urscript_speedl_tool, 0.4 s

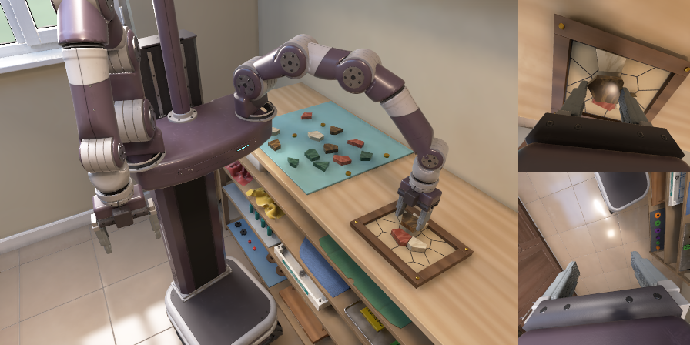R -290 578 533, 0 100 0, 92 0 39, 94. L 415 725 727, -1 100 1, 57 1 -82, 58. Base. Camera 1645, -1 60 80, 100 2 0

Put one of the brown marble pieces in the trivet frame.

speedl(in_tool([0.001, 0.000, 0.000, 0.00, 0.00, 0.00]), a=5) # right
rq_move(0) # right
speedl(in_tool([0.000, 0.005, 0.009, 0.00, 0.00, 0.00]), a=5) # left
rq_move(111) # left
set_base([0.000, 0.000, 0.000])
